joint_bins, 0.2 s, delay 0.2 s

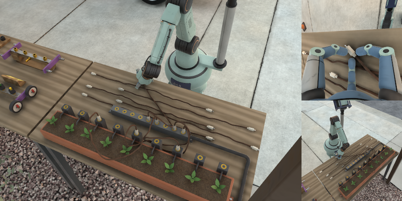R joints 8 6 123 -34 61 -41, 276 -170 864, -33 -48 -81, 45 68 -58, 22, tips 0 -19 133, 17 9 133, -17 10 133. Torso joints 123. Base. Camera 1166 354 1908, -57 -30 -77, -42 90 -3

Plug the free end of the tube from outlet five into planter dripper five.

128 129 128 128 127 128 41 128 128 128 128 128 128 128 128 128 128 128 128 128
